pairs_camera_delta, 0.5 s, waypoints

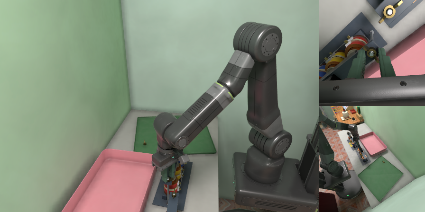R 32 262 848, 3 88 48, -76 33 -56, 22. Base. Camera 795, -3 -88 -48

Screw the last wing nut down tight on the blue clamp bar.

position x=-21 y=-62 z=+46 rotation rx=-0.8 ry=-22.7 rz=-12.2 grip=+9
